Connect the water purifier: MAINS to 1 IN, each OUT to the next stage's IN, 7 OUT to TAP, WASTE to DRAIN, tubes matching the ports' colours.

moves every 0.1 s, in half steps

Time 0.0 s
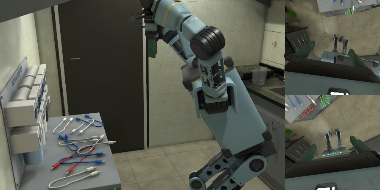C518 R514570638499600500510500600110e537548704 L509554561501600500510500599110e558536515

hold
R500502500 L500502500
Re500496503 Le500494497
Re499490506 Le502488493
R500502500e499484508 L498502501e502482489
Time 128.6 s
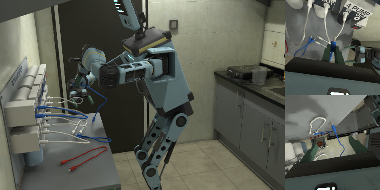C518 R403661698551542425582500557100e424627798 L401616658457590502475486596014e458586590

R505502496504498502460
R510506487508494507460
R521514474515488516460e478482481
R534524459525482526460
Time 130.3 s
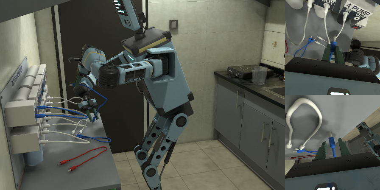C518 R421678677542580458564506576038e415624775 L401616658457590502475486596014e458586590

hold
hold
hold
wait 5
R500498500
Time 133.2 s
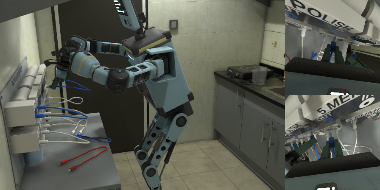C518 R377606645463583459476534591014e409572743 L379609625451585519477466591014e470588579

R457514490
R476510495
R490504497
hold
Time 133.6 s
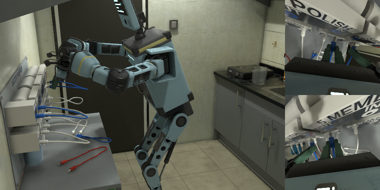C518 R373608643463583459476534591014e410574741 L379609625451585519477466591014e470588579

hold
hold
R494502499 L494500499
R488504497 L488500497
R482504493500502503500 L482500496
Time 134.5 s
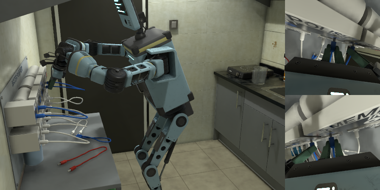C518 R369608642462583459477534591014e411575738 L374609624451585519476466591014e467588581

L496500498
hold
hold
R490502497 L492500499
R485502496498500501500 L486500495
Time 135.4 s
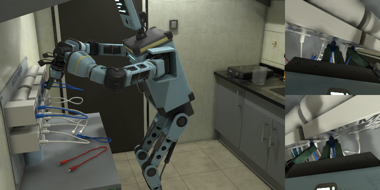C518 R367608641462583460477534591014e412576735 L372609623451585519476467591014e465588583

R456504488498500507500 L460502490500498507500
R453504488 L462502489
R459504488 L463502490
hold
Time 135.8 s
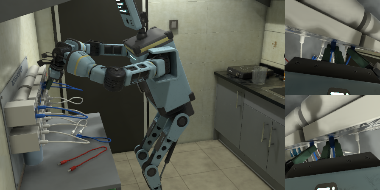C518 R366608641461583460477533592014e413576733 L371609623452585519476467591014e463588584

hold
R466504491 L468502491
R471504492495500504500 L475502494500498507500
R482504496497500502500 L484500495501500504500
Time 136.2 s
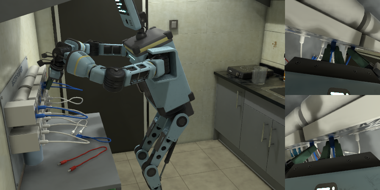C518 R366608641461583460477533591014e412576734 L371609623451585519476467591014e464588584

R492502499497500500500 L493500498
R500502500e496494511 L500500500501500502500
R504502502e496496511 L504500502
R504502502e498498504
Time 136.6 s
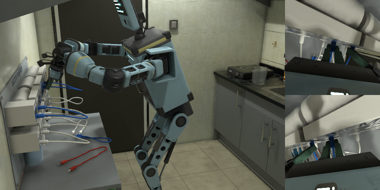C518 R366608641461582459476534591014e411575736 L371609623451585519477466591014e465588582

hold
hold
hold
R503498500500500500500 L503498500500500500500 B500500500
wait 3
R501500502 L501500502
hold
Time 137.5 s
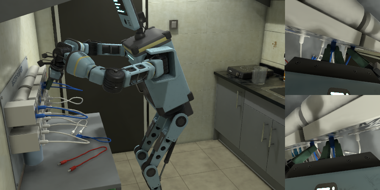C518 R366608641461582459476534591014e411575736 L371609623451585519477466591014e465588583

hold
hold
R502500499500500500511 L502500499500500500512
hold
L500498500
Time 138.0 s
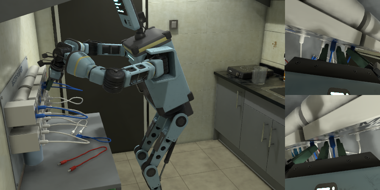C518 R366608641461582459476534591025e411575736 L372609623451585519477466591026e465588582

hold
hold
hold
R501498502
R504498502 L506498501
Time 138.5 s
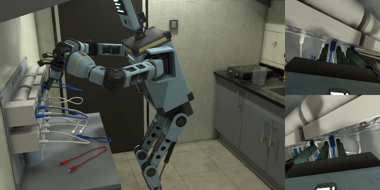C518 R366608641461582459476534591025e411575736 L372609623451585519477466591026e465588583

R508496504500500497500 L510494500500500497500
R513488510 L520482497
R522476516 L532468496502498496500
R542466523 L555458496509490488500
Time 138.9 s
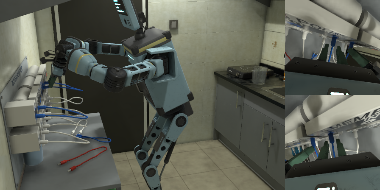C518 R370604644462583459477535591025e410574739 L377604622453586520474465590026e467586581

R562464526503498500500 L576456498516484478500
R584470529503492500500e492476539 L593468500525474466500
R600478527503486500500e493478540 L600490503534466459500
R613488528506478501500e495482536 L598522507545462456500
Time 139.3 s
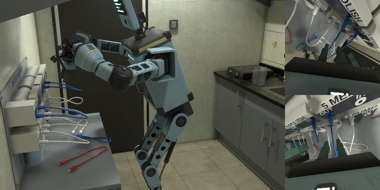C518 R389599650464583457470533590025e408569748 L397599623469590530447458573026e473584576

R622492526508468501500e498484527 L590550507550462460500
R626492525511462502500 L584576505550464467500
R624496525512458503500 L576592505544470475500e600548460
R614508522511458504500 L574600502531480484500
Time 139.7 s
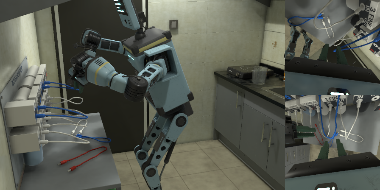C518 R416597655474585455445525580025e408566753 L415616624479582553423453542026e491594567

R600524517511456504500 L573600500518488491500
R576550508511456504500 L564590499
R553578500509456506500e496532491 L554578499
R532602493508456507500 L539556498
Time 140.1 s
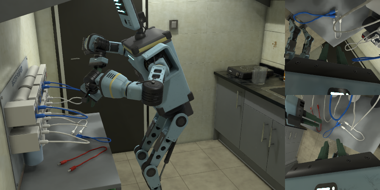C518 R430610657484588455421516559025e407570752 L428634624478579557420452536026e510598563

R520614490508458507500 L522532499
R513620488506458508500 L509514498
R513624488504458509500e500564490
R513624488506458511500
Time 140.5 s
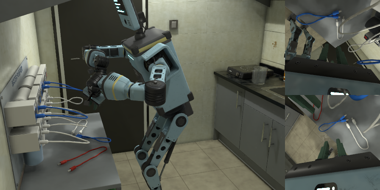C518 R433637654493589455405508532025e407584750 L430637624478579557420452537026e513598563

R510620487503460510500
R512622486502464509500
R510618487503468508500e511556482
R500606487502478506500e511546482
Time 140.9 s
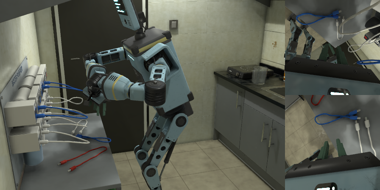C518 R435663651498590456400501506025e409598746 L430637624479580557420452537026e513598563

R488588487501488504500
R472564486500494503500
R454540485
R440520483
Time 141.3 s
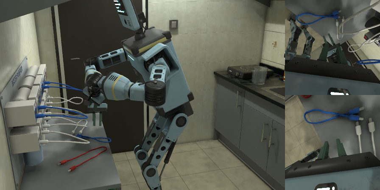C518 R428676648499590456400500502025e411605744 L430637624478580557420452537026e513598563

R433508480
R427502480
R428502481e503496488
R435502484e505496486
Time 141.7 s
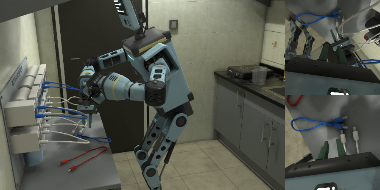C518 R413676643499590456400500502025e411605742 L430637624479580557420452537026e513598563

R448502487e505500486
R466502491
R476500495
hold
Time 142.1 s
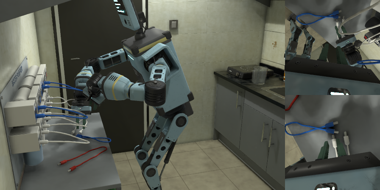C518 R406677642498590456400499502025e412606740 L430637624479580557420452537026e513598563

hold
R500502500
R494510499499500498500
R490518500496502498500
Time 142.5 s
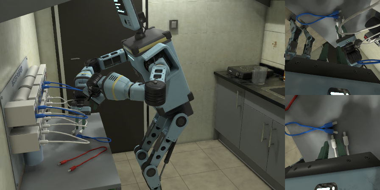C518 R405678641499590455400500503025e412606740 L430637624479579557420452537026e513598563

R487526500
R488530501497502500500
R494524499
R500516500
